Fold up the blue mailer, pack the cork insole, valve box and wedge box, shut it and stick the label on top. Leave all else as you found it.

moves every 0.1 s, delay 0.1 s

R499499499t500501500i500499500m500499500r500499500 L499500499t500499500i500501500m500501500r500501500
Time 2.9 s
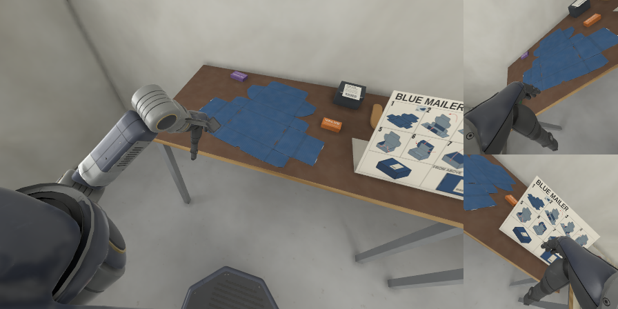C552 R647601300500600500530500595096t515488623i521606624m504606625r487607622l472604602e615602225 L476609349500600500470500405096t515512623i521394624m504394625r487393622l472396602e407602302

R487502505t500509501i500491501m500491500r500491500l500493504 L501502507501502499500t500491501i500509501m500509500r500509500l500507504
R467506513t500511501i500487501m500488500r500488500l500491505 L503506518503505498500t500489501i500513501m500512500r500512500l500509505
R454509518t500515501i500486501m500488500r500488500l501491504 L503510525503508498500t500485501i500514501m500512500r500512500l501509504
R451510520t500513500i500488500m500488500r500488500l501490504 L503511527503508498500t500487500i500512500m500512500r500512500l501510504
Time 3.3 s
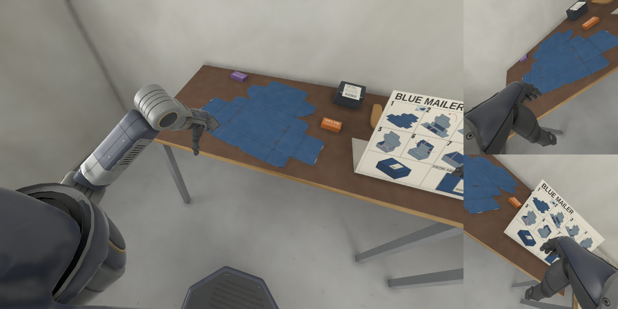C552 R635603305500600500530500595080t515499624i521593626m504595625r487595622l472596607e612606228 L478612356502600502463503407080t515501624i521407625m504405625r488405622l472404607e408604301

R452510520t500513500i500489500m500488500r500488500l500492503e491511511 L503510527504508498500t500487500i500512500m500512500r500512500l500508503
R453510519t500513500i500489500m500488500r500488500l500486502 L504510526504508498500t500487500i500511500m500512500r500512500l500513502
R454510519t500513500i500488500m500488500r500488500l500487500 L505510526504508497500t500487500i500512500m500512500r500512500l500513500e502501500
R455511521501499500500t500510500i500490500m500488500r500489500l500490499 L505510526504508497500t500490500i500505500m500512500r500511500l500510499e502500502
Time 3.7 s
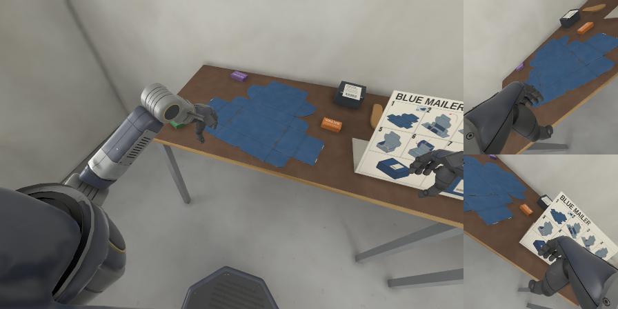C552 R615608314500600500530500595049t515515624i521579626m504581625r488581622l473580610e608610234 L480616368506600507452509413049t515485624i521422626m504420625r488419622l473419610e409605301

R458513525503498500500t501508499i500495499m500497499r500494500 L504510526504508498500t500498500i500506500m500505500r500505500l500502499e503500503
R463515529505496499500t500499500i500497500m500497500r500497500l500497500 L504510526504508498500t500498500m500504500r500504500l500503500e505500505
R467517533506495499500t500504499i500496499m500498499r500498500 L504510527504508497500t500498500e505500506
R470519535507494499500t501517496i500489498m500493499 L504510526504508497500t501484497i500508498m500505499e506499507
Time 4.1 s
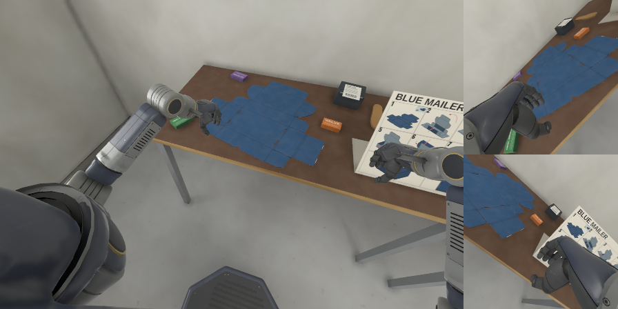C552 R598615328501600506525494597038t515520624i521572625m504574625r488574622l472575609e602615240 L482621381510599511442515420038t515480624i521427626m504427625r488426622l472424609e411604303

R472520536509493499500t500504500i500498500m500499500r500499500 L504509526505507498500t500496499i500503499m500502499e507498509
R472520537509493498500t501513497i500494499m500496499 L505509526505507498500t500502500i500499500m500499500
R472520537509493498500t499490502i500507501m500502501 L504510526504508498500m500498500
R473520536509493499500i500505501 L504510527504508498500m500499501
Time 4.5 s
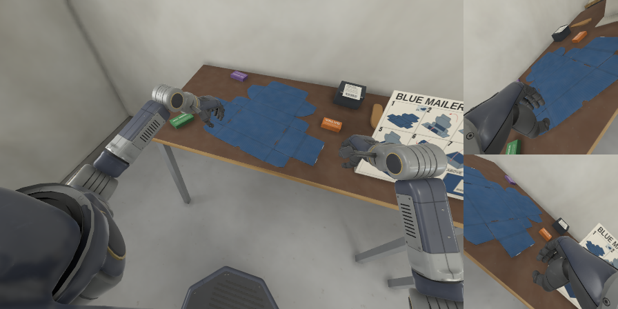C552 R586623345503598518514482597021t516532622i521566624m504570624r488573622l472575609e596618244 L485626393515598515434521428034t515477624i521429625m504428625r488427622l473425609e415603307

R480515526507495499500m500502501 L503507519503506498500
R491506511 L502502507
hold
hold
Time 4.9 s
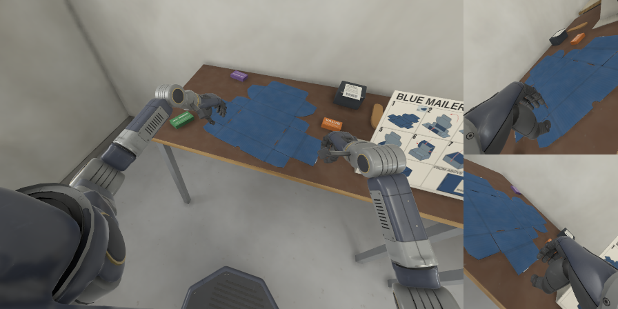C552 R580627352503597524510476597035t515522624i521572626m504572625r488573622l472575609e594620246 L486627398517597517430524433036t515479624i521428625m504428626r488427622l473425609e417602309

hold
hold
hold
R501499499
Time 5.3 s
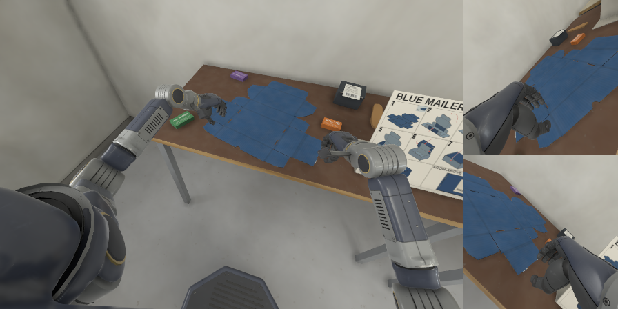C552 R581627352503597524510476597036t515522624i521572626m504572625r488573622l472575609e593620246 L486628398517597517430524433036t515479624i521428625m504428626r488427622l473425609e417602309

L500499498
hold
hold
hold
R500497499e503494500 L500497499e500495501
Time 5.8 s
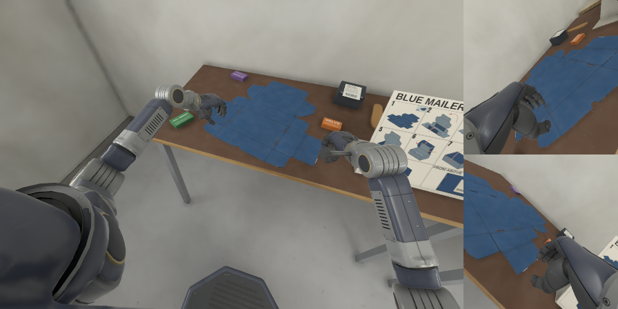C552 R581627352503597524510476597036t515522624i521572626m504572625r488573622l472575609e594620246 L486628398517597517430524433036t515479624i521428625m504428626r488427622l473425609e417602309

R500490499e503487500 L500489499e500488501
R501481498e501481501 L499481499e500482501
R500477498e500479502 L500477498e501479501
R500478499e500479501 L500478498e501479501
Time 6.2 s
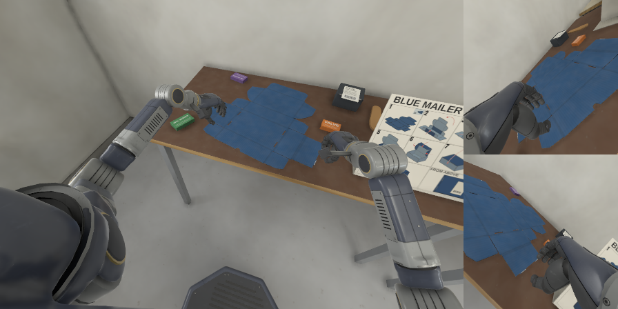C552 R581627352503597524510476597036t515522624i521572626m504572625r488573622l472575609e594618246 L485627398517597517430524433036t515479624i521428625m504428626r488427622l473425609e417601309

R500484499e499482500 L500483499e501482501
R500492499e499490500 Le501490501
hold
hold
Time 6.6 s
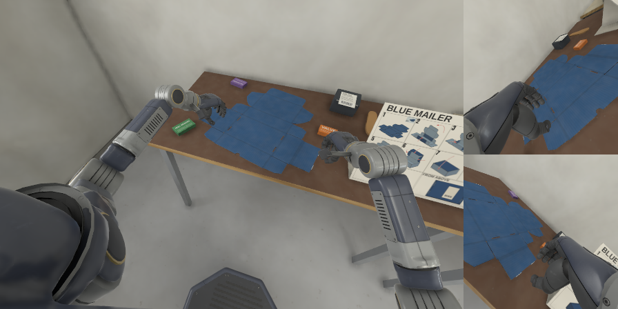C552 R581628352503597524510476597036t515522624i521572626m504572625r488573622l472575609e594619246 L485628398517597517430524433036t515479624i521428625m504428626r488427622l473425609e417602309

L500498499
R500499499
hold
B505503498
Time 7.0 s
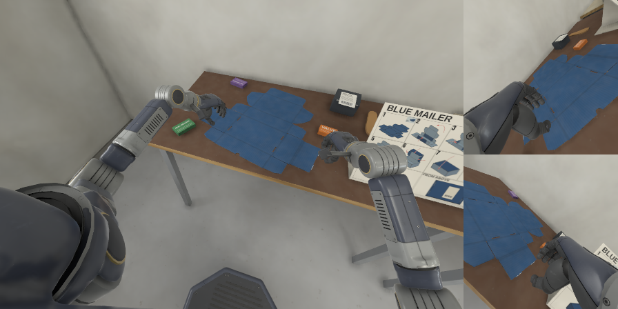C552 R581628352503597524510476597036t515522624i521572626m504572625r488573622l472575609e594619246 L485628398517597517430524433036t515479624i521428625m504428626r488427622l473425609e417602309

B515509493
B526517488
B535523484
B543527482
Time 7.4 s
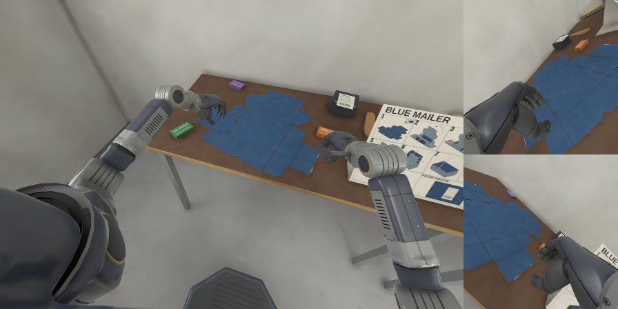C552 R581627353502597525510475596036t515522624i521572626m504572625r488573622l472575609e593619250 L485627399517597517430524433036t515479624i521428625m504428626r488427622l473425609e416602314

B548530479
L500499499 B550531478
B550531478
B547529479
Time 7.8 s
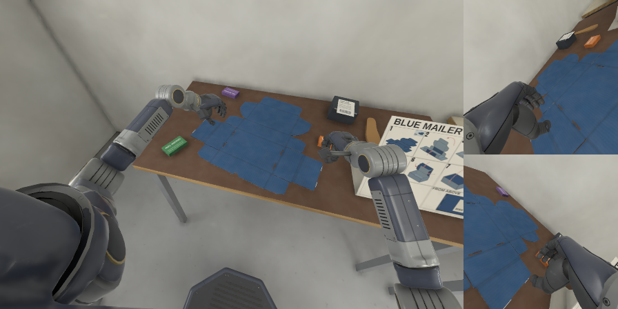C552 R581628352503597524510476597036t515522624i521572626m504572625r488573622l472575609e594619246 L486628398517597517430524433036t515479624i521428625m504428626r488427622l473425609e417602309

B542526481
B534521485
B524515489
B513508494
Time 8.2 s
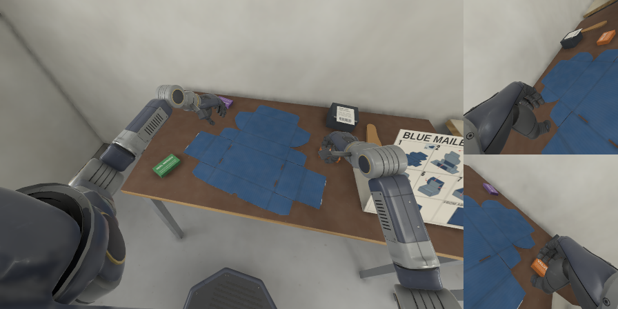C552 R581628351503597524510476597036t515522624i521572626m504572625r488573622l472575609e594619245 L486628397517597517430524432036t515479624i521428625m504428626r488427622l473425609e417602309

hold
hold
hold
hold
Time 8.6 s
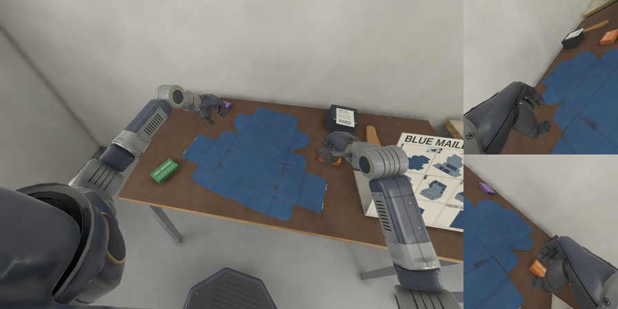C552 R581627352502597524510475596036t515522624i521572626m504572625r488573622l472575609e594620246 L485627398517597517430524433036t515479624i521428625m504428626r488427622l473425609e416602309

hold
hold
hold
hold
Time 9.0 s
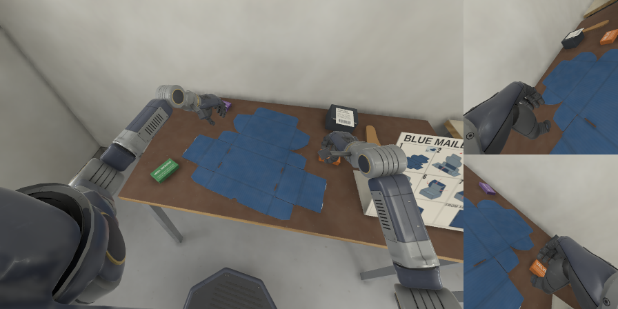C552 R581628352503597524510476597036t515522624i521572626m504572625r488573622l472575609e594619246 L486628398517597517430524433036t515479624i521428625m504428626r488427622l473425609e417602309

hold
hold
R495515509 L497515508
R491530519 L494530517
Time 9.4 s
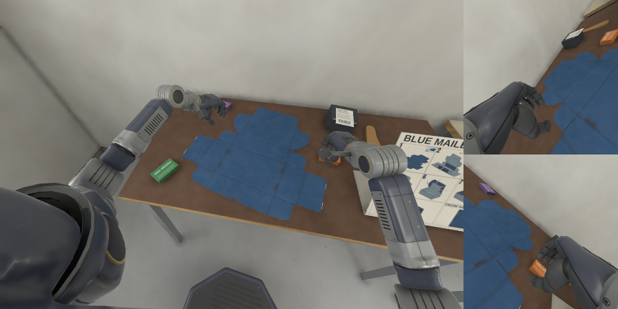C552 R581628353503597524510475596036t515521624i521572626m504572625r488573622l472575609e593620247 L485628398517597517430524433036t515479624i521428625m504428626r488427622l473425609e417603310

R491536522 L495536521
R495536521 L497535521
R501536520 L500534520
R506532518 L502531519
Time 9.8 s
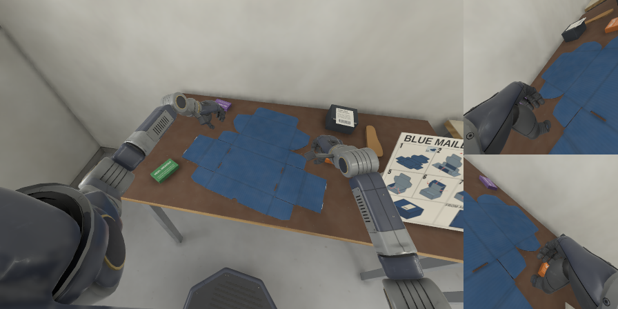C552 R578644362502597524510476597036t515521624i521572626m504572625r488573622l472575609e590621250 L484644408517597516430524433036t515479624i521428625m504428626r488427622l473425609e426604313

R506519510 L502518511501499500500
L501505503
hold
hold
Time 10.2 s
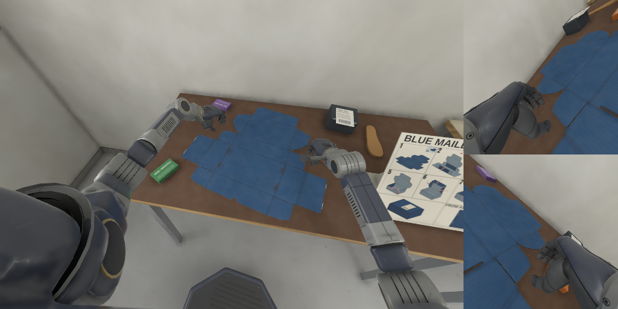C552 R579651366502597524510476597036t515521624i521572626m504572625r488573622l472575609e589620251 L484651412517597517431524432036t515479624i521428625m504428626r488427622l473425609e429604314

hold
hold
hold
Le507503500
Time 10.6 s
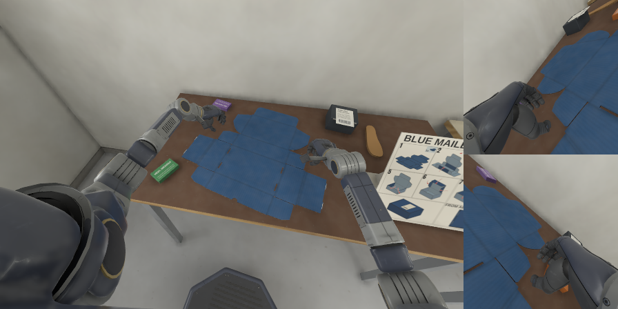C552 R579651366502597524510476597036t515521624i521572626m504572625r488573622l472575609e589620252 L484651412517597517431525432036t515479624i521428625m504428626r488427622l473425609e429604315

R500499499 Le512508498
Le514509498
Le514508498
Le514507499
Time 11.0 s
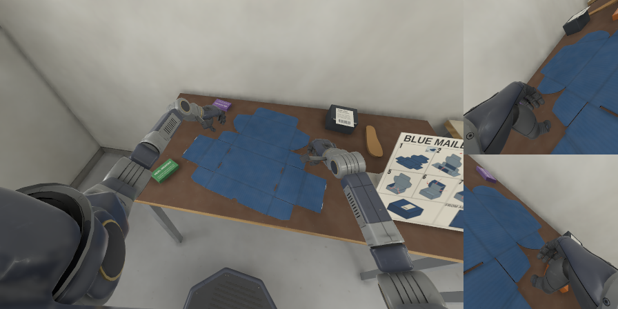C552 R580651366503597524510476597036t515521624i521572626m504572625r488573622l472575609e589620252 L484651412518597517431525432036t515479624i521428625m504428626r488427622l473425609e434608313

Le514507499
hold
hold
hold
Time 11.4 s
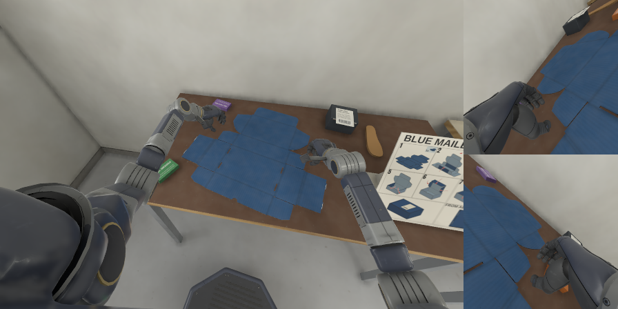C552 R579651366503597524510476597036t515521624i521572626m504572625r488573622l472575609e589620252 L484651412517597517431524432036t515479624i521428625m504428626r488427622l473425609e437610312

R501511500e502499501 L501510499
R502522500 L502521500
R502522500 L502522500
R501515499 L501514499
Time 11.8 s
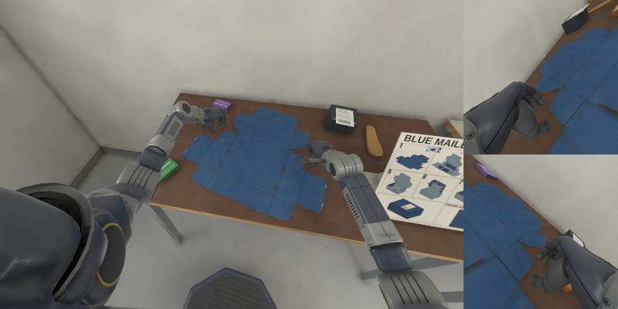C552 R580657367502597524510476597036t515521624i521572626m504572625r488573622l472575609e589621251 L485657412517597517431524432036t515479624i521428625m504428626r488427622l473425609e440610313

R500506498 L500506498
R500501498 L500501498
hold
Rt500498501
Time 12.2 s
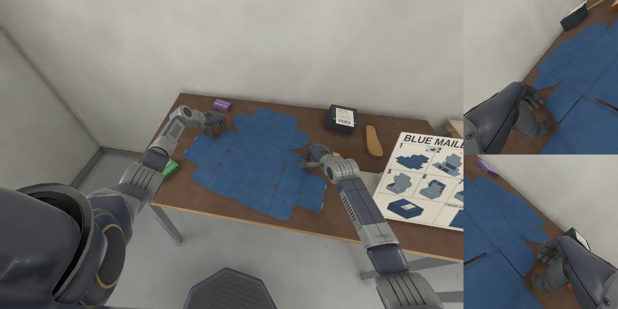C552 R580660367503597524510476596034t515523624i521572626m504572625r488573622l472575609e588621251 L485660413517597517431525432035t515478624i521428625m504428626r488427622l473425609e440611313

R499501499
R497501498t500498501 L501500496t500502501
R494500497 L501500492
R492500495t501497500 L501499491
R493499494t501496500 L502499490
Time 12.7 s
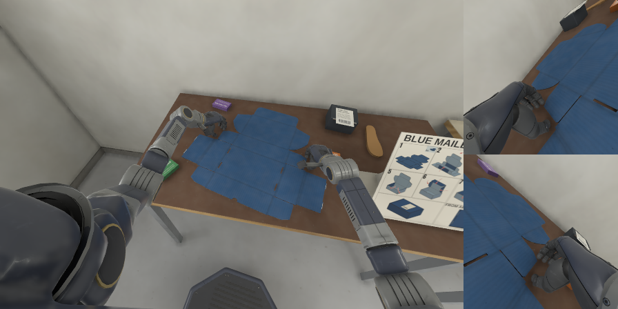C552 R579659366503597524510476597034t514523624i521572626m504572625r488573622l472575609e587622250 L485659411517597517431524432034t514477624i521428625m504428626r488427622l473425609e439612311

R501499493t502496500 L505499488t501503501
R509499492 L508499485
R513500490 L509499481
R513500488 L509500478t502502500
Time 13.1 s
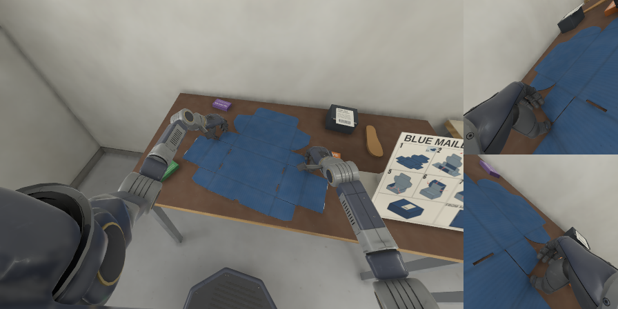C552 R580659363503597524510476597037t516520624i521572626m504572625r488573622l472575609e587623248 L487659407517597517431525432036t514479625i521428625m504428626r488427622l473425609e439615307

R512500488 L507500475
R510499489t499499501 L504500472
R506499489 L500500470t502501500
R503500489t498500500 L496500468
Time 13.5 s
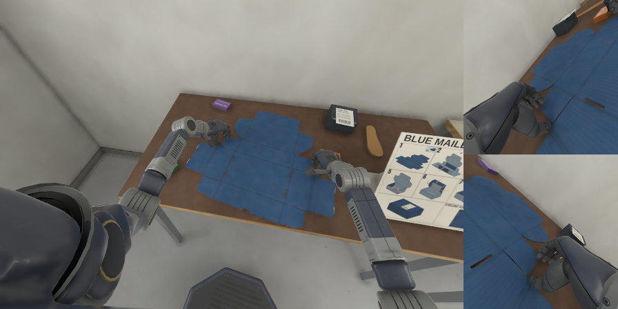C552 R585659359502597524510476596037t516520624i521572626m504572625r488573622l472575609e587624243 L490659396517597517431525432037t514479625i521428625m504428626r488427622l473425609e437622298

R502500489 L494500465
R501500489 L494500464t502501500
R499500487t500499500 L493500464
R497500485e495504487 L492500465
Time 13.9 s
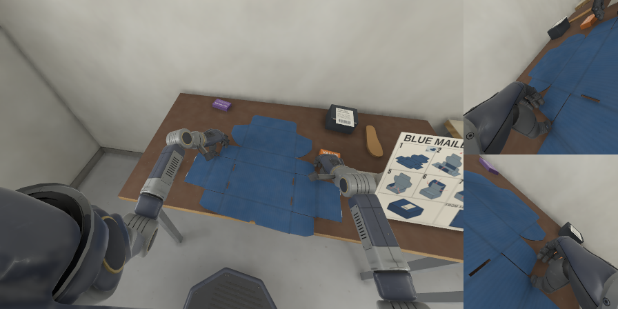C552 R586659354503597524510476597036t514521624i521572626m504572625r488573622l472575609e585627238 L487659380517597518431525432036t515479625i521428625m504428626r488427622l473425609e439630280

R493500481 L489500467
R489500477 L487500468t500501499
R486500476 L485500468
R486500477t501499500 L485500469
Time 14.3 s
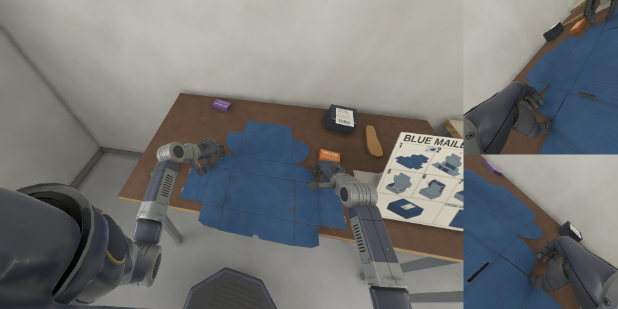C552 R583659347503597524510476596035t514522624i521572626m504572625r488573622l472575609e580629232 L483659367517597518431525432036t516479624i521428625m504428626r488427622l473425609e443633268

R488500478 L487500472
R490500481t502499500 L490500475t500500501
R493500485 L493500480
R495497489 L495497486
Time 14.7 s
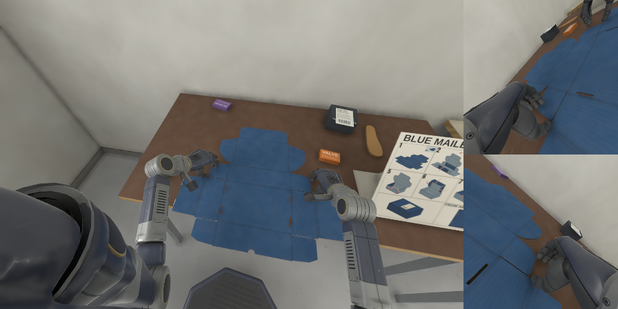C552 R578659338503597524510475596036t514522624i521572626m504572625r488573622l472575609e565633225 L477659355517597518431525432037t515479624i521428625m504428626r488427622l473425609e451635256

R498483497 L497483495
R501470504 L500470503t501499500
R502477505e532494508 L501477505
R500491502 Lt500499500
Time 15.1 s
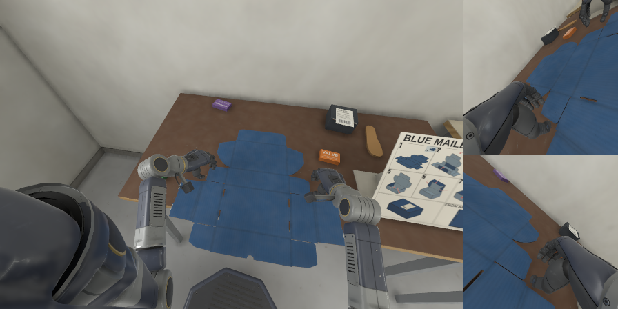C552 R577651337503597524510476596036t516521624i521572626m504572625r488573622l472575609e569633226 L476651353517597518431525432037t515479625i521428625m504428626r488427622l473425609e451635257

Rt499501500
hold
hold
R500500499
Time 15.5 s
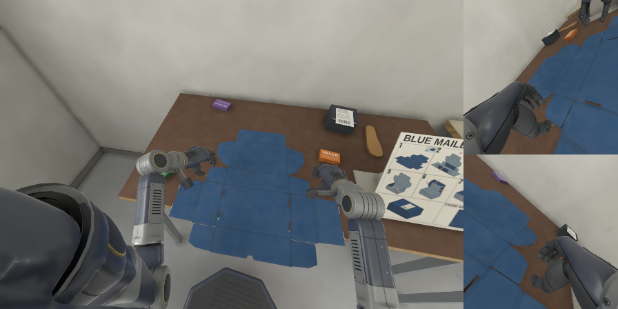C552 R577651337503597524510476597036t515521624i521572626m504572625r488573622l472575609e570633226 L476651353517597517431524432036t515479625i521428625m504428626r488427622l473425609e451635257

hold
R499500498
R499500498
hold
hold
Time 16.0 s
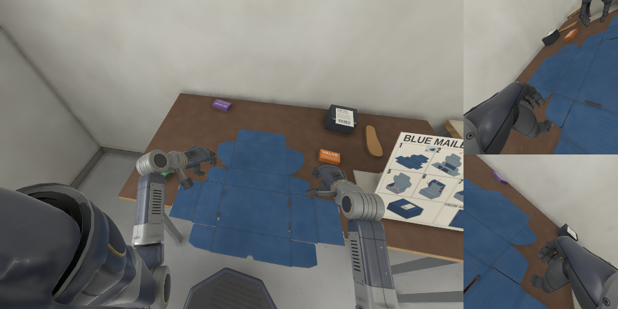C552 R576651337502597524510476597035t515522624i521572626m504572625r488573622l472575609e569633225 L476651353517597517431524432036t515479625i521428625m504428626r488427622l473425609e451635257

Rt505502500i500504500m500501500
Rt529516498i501523499m500513503r500505501l500501500
Rt548536485i503545492m500539502r498525501l497509499
Rt547555468i505561476m500559492r497546494l493523494
Rt521562456i504547474m500561479r496559481l490538485
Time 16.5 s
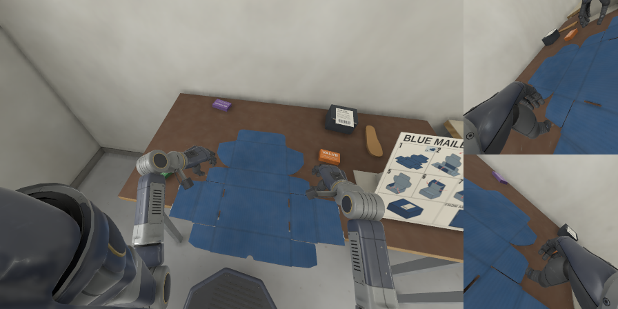C552 R577651337502597524510476597043t553543618i523605623m504598629r487588624l471580609e569633225 L476651353517597517431524432036t515479625i521428625m504428626r488427622l473425609e451635257

Rt493552460i503524482m500538480r497546476l492533483
Rt485531477i501507493l494524482
Rt494511491i500499501
Rt497501500i499483511m501491506r500499501l499505495
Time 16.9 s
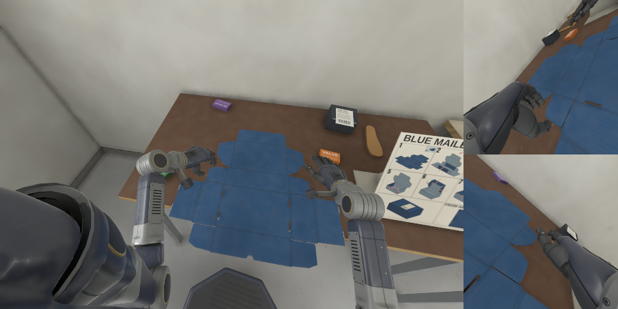C552 R577651337502597524510476597026t559603574i526640600m504647608r483642600l461619589e569633225 L476651353517597517431524432036t515479625i521428625m504428626r488427622l473425609e451635257

Rt502497503i497460513m501468512r501480512l501493506
Rt503496503i497450504m501449507r503455514l505473512
Rt506494504i498460494m500451497r503448504l507455507
Ri499480493r502458494l505462498
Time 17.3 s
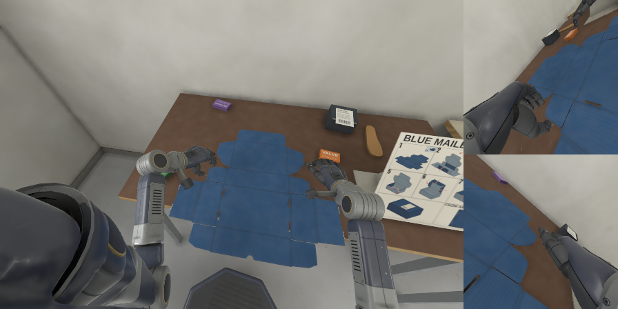C552 R577651337502597524510476597000t561600577i523594612m505605619r485610614l464603597e569633225 L476651353517597517431524432036t515479625i521428625m504428626r488427622l473425609e451635257

Rr501478492l503477494
Ri500497498m500495497l501491497
Rt500499501l501495498
Rt503489507
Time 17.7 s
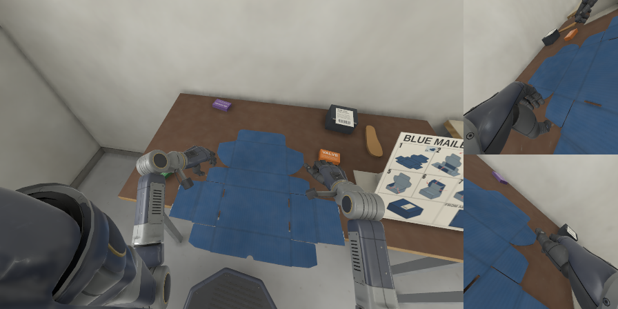C552 R577651337502597524510476597000t564596579i523582606m505586612r487579606l467572593e569633225 L476651353517597517431524432036t515479625i521428625m504428626r488427622l473425609e451635257

Rt502491505
Rt511485506
Rt527468506
Rt526468506
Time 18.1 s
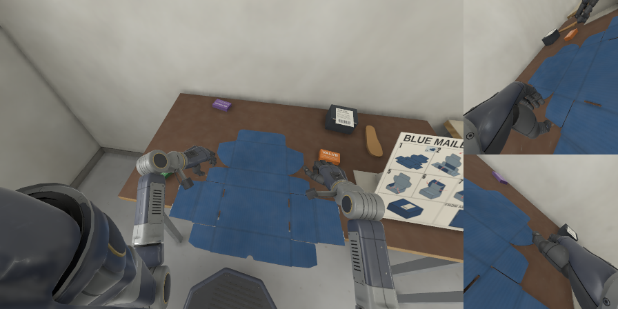C552 R577651337502597524510476597000t570584586i523580605m505584611r487578606l468569591e569633225 L476651353517597517431524432036t515479625i521428625m504428626r488427622l473425609e451635257

Rt522464504
Rt513462501
Rt506464503
Rt501466503
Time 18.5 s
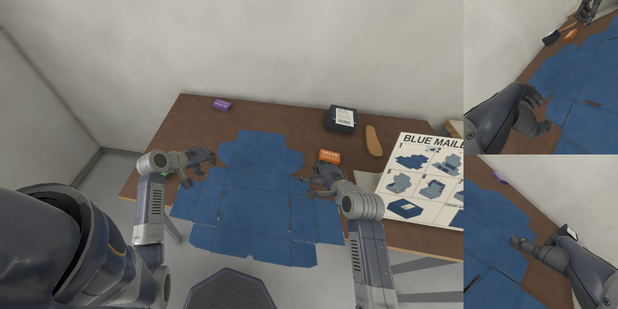C552 R577651337502597524510476597028t598539592i523580605m505584611r487578606l468569591e569633225 L476651353517597517431524432036t515479625i521428625m504428626r488427622l473425609e451635257

Rt500468499
Rt496467498
Rt491467498
Rt488473500
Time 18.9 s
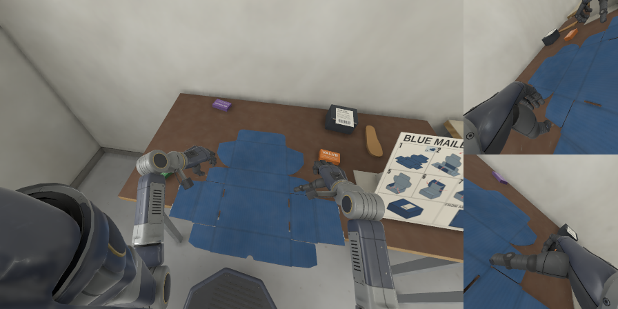C552 R577651337502597524510476597069t597498592i523580605m505584611r487578606l468569591e569633225 L476651353517597517431524432036t515479625i521428625m504428626r488427622l473425609e451635257

R498500506497501501500 L505500491500504501500t500508500i500492500m500492500r500492500l500492500
R495499520491502502500 L515501477501511503500t500517500i500483500m500483500r500486500l500487500
R492497531488504502500 L523502467502517505500t500524500i500476500m500477500r500482501l500482498
R491495538486505502500 L528503461502520507500t500526499i500474499m500474500r500475500l500482495
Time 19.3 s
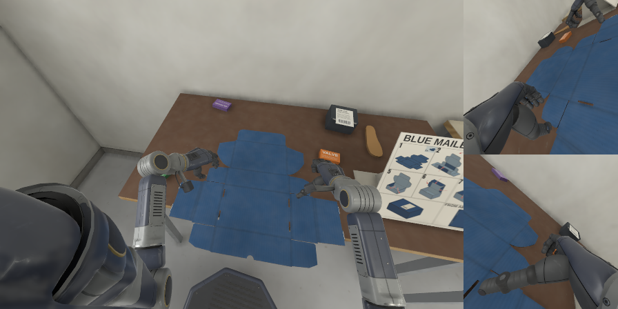C552 R575651342501599515512485598090t586477593i523580605m505584611r487578606l468569591e584627238 L481651347516597516423523440058t515489625i521416626m504416626r488417622l472415609e454634253

R489495542485505503500 L530503457502522507500t500519498m500481499r500480500l500487495
R487494543485505503500 L531503455502523507500r500486499l500490495e515496479
R488495543485505502500 L531503455502523507500r500495499
R492499543488505502500 L530503455502522507500m500499500l500496498
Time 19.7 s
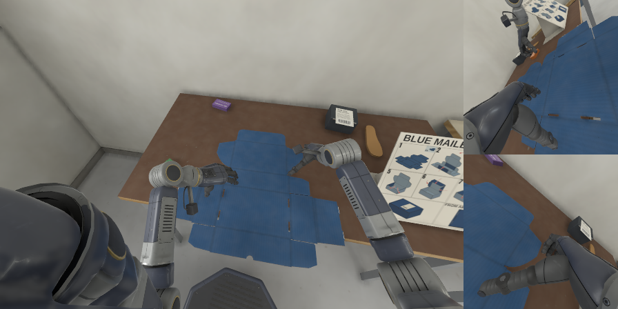C552 R571649360497600492521509597090t586477593i523580605m505584611r487578606l468569591e589611268 L493653328511598516406515470096t515512623i521394624m504394625r487394622l472398603e460632243

R495505542491503502500 L530503456502522506500
R499512536495502501500 L529504457502522506500
R503519530 L527506459502521506500
R504524519 L521510468501516505500
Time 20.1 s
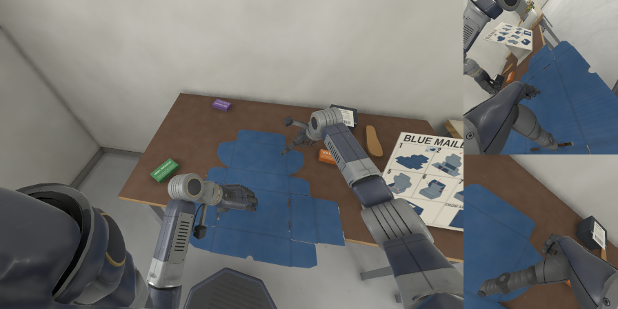C552 R569652377494598479525522594090t586477593i523580605m505584611r487578606l468569591e580597286 L506655309506598516400505504096t515512623i521395624m504393625r487393622l472395602e460630234

R503526508 L513515480501510503500
R502519501 L507514490
R501508499 L502508496500501500500
R501501499 L500504499
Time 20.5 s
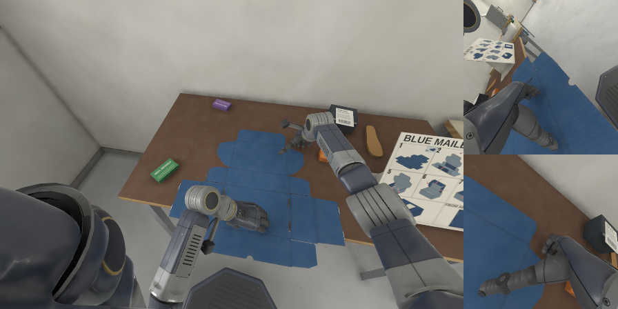C552 R570661381494598480525521594090t586477593i523580605m505584611r487578606l468569591e576597288 L512660301504598517401501517096t515512623i521395624m504393625r487393622l472395602e460629231

L499503499
L499504500
L500504500
hold
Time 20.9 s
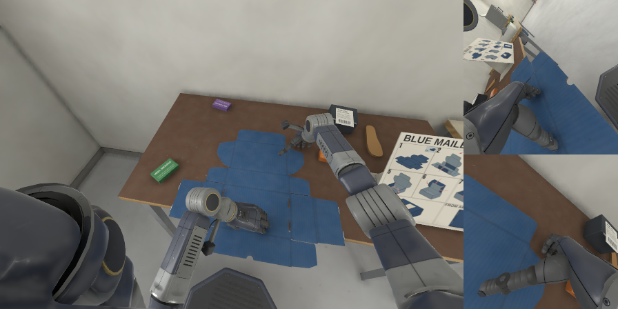C552 R570661381494598480525521595090t586477593i523580605m505584611r487578606l468569591e576597288 L512662302505598517401502517096t515513623i521394624m504394625r487393622l472395602e460629231

hold
R498500492 L499503500i500499500
R497499484
R497499479e516514483
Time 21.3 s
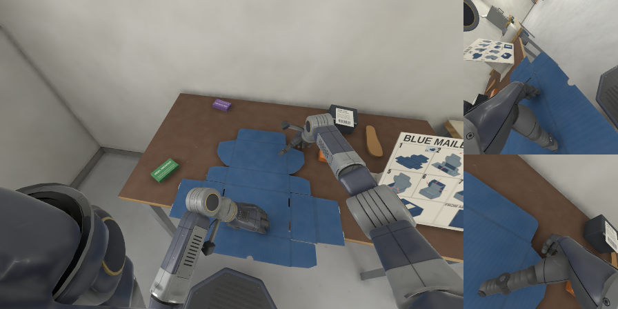C552 R570661379494598480525521595090t586477593i523580605m505584611r487578606l468569591e579600285 L512662301505598517401502517096t515513623i521395624m504394625r487393622l472395602e460629231

R497499479 Lm500500501
R497500484m500498500 Lt500499501
hold
R497500497 Lt499498501
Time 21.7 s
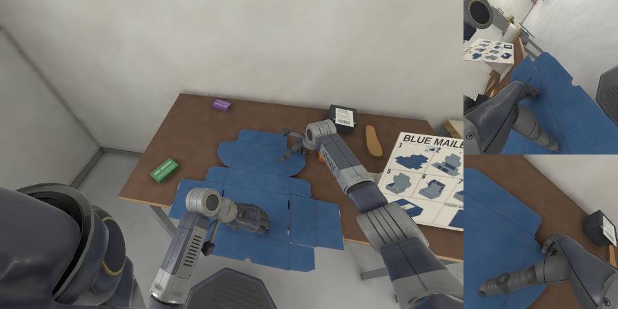C552 R569661372495598481525520595093t586477593i523580605m504590611r487578606l468569591e582604280 L512662301505598517402502517096t516513623i521395625m505393625r487393622l472395602e460629231

Lt499498501
Lt499498501m498501501
R498498497
R499495495
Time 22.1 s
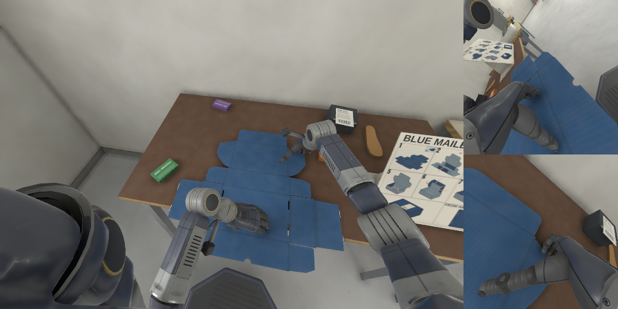C552 R569661372495598481525520595093t586477593i523580605m504590611r487578606l468569591e583604280 L512662301505598517402502517096t515513623i521395625m505393625r487393622l472395602e460629231

R499493493500500500500 L499498503504500500500
R499492493 L498490507509500499500e503498494
R499490494501501500500 L499485512513501498500m500501500e503497494
R500490495 L501487517515501497500t500501500m501500499e501498497
